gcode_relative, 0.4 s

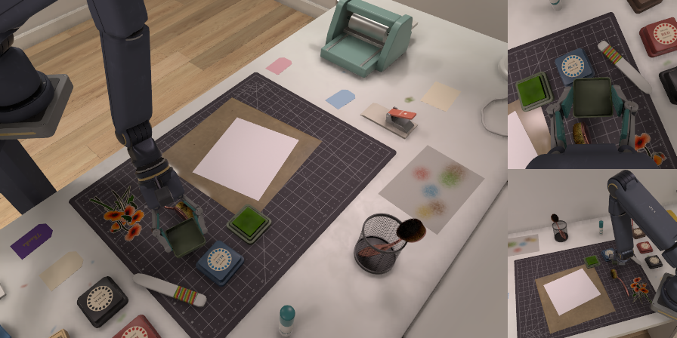R 420 -213 57, 31 -51 -80, -88 -47 -4, 63. Camera 569 -582 728, -1 62 -78, 100 -3 -3

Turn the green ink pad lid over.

G91 G1 X13.9 Y0.3 Z7.6 A13.8 B-0.3 C-8.1 S53.8
